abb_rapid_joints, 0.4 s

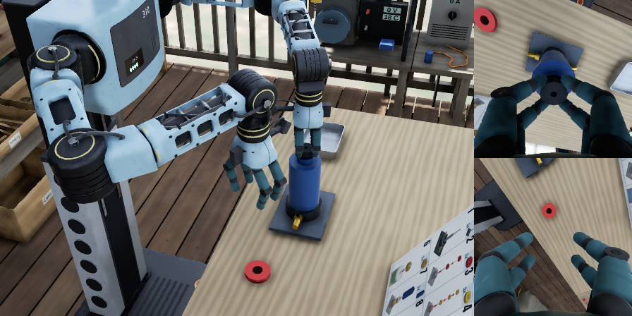R joints 83 54 -79 108 88 -97 81, 460 -220 275, 0 0 -100, 88 -47 0, 54, tips 19 -35 131, 19 35 131, -19 35 131, -19 -35 131. L joints 88 15 -96 79 90 -83 -9, 504 22 207, 0 1 -100, -30 95 0, 17, tips 19 18 130, 19 -15 130, -19 -13 130, -19 15 130. Torso joints 767. Base. Camera 739 -1009 1017, -29 73 -62, 94 34 -4
T_ROB_R: MoveAbsJ [83.4,54.2,-78.6,107.5,88.0,-97.0,81.0], vmax, fine, tool0;
T_ROB_R: g_MoveTo 53.6;
T_ROB_R: Set_thumb [18.6,-34.8,131.2];
T_ROB_R: Set_index [18.6,35.0,131.5];
T_ROB_R: Set_middle [-18.6,35.0,131.5];
T_ROB_R: Set_ring [-18.6,-35.0,131.5];
T_ROB_L: MoveAbsJ [88.5,14.9,-96.3,78.5,89.6,-83.3,-8.7], vmax, fine, tool0;
T_ROB_L: g_MoveTo 16.7;
T_ROB_L: Set_thumb [18.6,17.6,129.9];
T_ROB_L: Set_index [18.6,-15.3,129.6];
T_ROB_L: Set_middle [-18.6,-12.6,130.5];
T_ROB_L: Set_ring [-18.6,15.0,129.9];
Set_torso [767.2];
Set_base [0.0,0.0,0.0];

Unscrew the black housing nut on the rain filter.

T_ROB_R: MoveAbsJ [83.5,54.4,-78.5,107.7,88.2,-97.1,81.1], vmax, fine, tool0;
T_ROB_R: g_MoveTo 53.7;
T_ROB_R: Set_thumb [18.6,-35.5,131.3];
T_ROB_R: Set_index [18.6,35.2,131.5];
T_ROB_R: Set_middle [-18.6,35.2,131.5];
T_ROB_R: Set_ring [-18.6,-35.2,131.5];
T_ROB_L: MoveAbsJ [88.5,14.9,-96.0,78.8,89.7,-83.6,51.4], vmax, fine, tool0;
T_ROB_L: g_MoveTo 2.1;
T_ROB_L: Set_thumb [18.3,8.9,126.9];
T_ROB_L: Set_index [18.6,-1.6,124.0];
T_ROB_L: Set_middle [-18.6,2.6,123.4];
T_ROB_L: Set_ring [-18.6,0.2,123.7];
Set_torso [765.6];
Set_base [-0.2,-0.1,0.0];
